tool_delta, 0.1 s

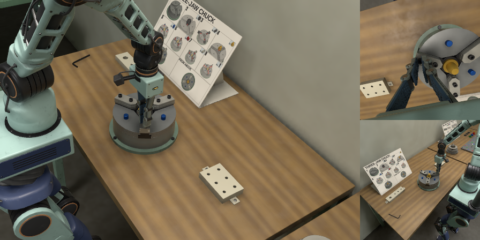R -34 914 1033, 0 100 0, -58 0 82, 11. Base. Camera 1049, 5 66 75, 100 -8 0

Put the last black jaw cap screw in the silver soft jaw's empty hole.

R500500503500500500490 B500500500
